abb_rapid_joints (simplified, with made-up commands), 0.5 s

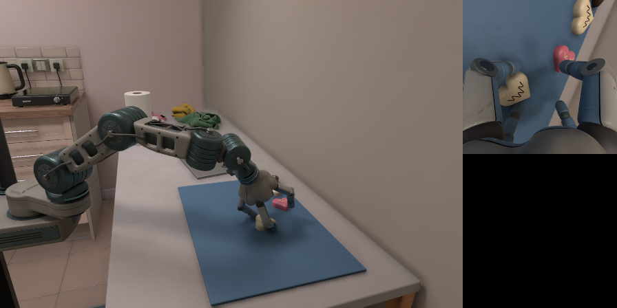R joints 40 -4 49 58 -42 43 25, 751 -301 49, 54 21 -82, 79 -45 41, 95, tips 0 -57 157, 57 0 158, 0 57 158, -57 0 158. Torso joints 577. Base. Camera 394 -1010 517, 29 89 -35, 95 -30 1
MoveAbsJ [40.0,-3.9,49.4,57.9,-41.7,43.4,24.6], v10, fine, tool0;
g_MoveTo 95.3;
Set_thumb [0.0,-57.1,157.1];
Set_index [56.9,0.0,157.5];
Set_middle [0.0,57.2,157.7];
Set_ring [-56.9,0.0,157.5];
Set_torso [576.9];
Set_base [0.0,0.0,0.0];

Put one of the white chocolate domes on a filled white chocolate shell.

MoveAbsJ [40.0,-3.9,49.8,57.9,-41.6,43.2,24.5], v10, fine, tool0;
g_MoveTo 75.3;
Set_thumb [0.0,-48.6,157.2];
Set_index [46.2,0.0,156.9];
Set_middle [0.0,46.6,157.0];
Set_ring [-45.5,0.0,156.9];
